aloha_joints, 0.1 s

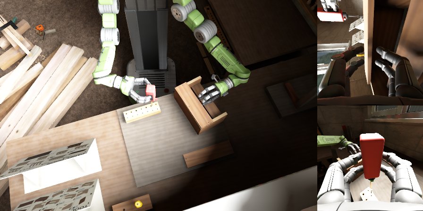R joints 2 -12 53 69 104 -94 51, 563 21 1098, 31 94 -17, 95 -31 1, 35, tips 18 -23 145, 18 28 147, -18 28 146, -18 -22 144. L joints 42 7 57 12 118 -125 -63, 548 302 962, 46 -86 -23, -11 20 -97, 28, tips 18 22 147, 18 -22 146, -18 -22 147, -18 22 147. Torso joints 749. Base. Camera 1091 74 2208, -38 -1 -92, 2 100 -2
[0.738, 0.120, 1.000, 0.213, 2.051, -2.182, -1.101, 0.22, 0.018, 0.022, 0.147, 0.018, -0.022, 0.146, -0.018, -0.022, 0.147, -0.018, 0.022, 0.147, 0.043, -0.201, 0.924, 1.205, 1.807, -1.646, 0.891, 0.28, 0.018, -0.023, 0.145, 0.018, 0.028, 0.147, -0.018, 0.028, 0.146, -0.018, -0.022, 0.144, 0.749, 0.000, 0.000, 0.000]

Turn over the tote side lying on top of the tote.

[0.708, 0.101, 0.988, 0.227, 2.071, -2.135, -1.130, 0.22, 0.018, 0.022, 0.147, 0.018, -0.022, 0.147, -0.018, -0.022, 0.147, -0.018, 0.022, 0.147, 0.043, -0.202, 0.925, 1.206, 1.807, -1.647, 0.891, 0.16, 0.018, 0.015, 0.124, 0.017, -0.026, 0.114, -0.019, -0.026, 0.114, -0.019, 0.027, 0.109, 0.750, 0.000, 0.000, 0.000]
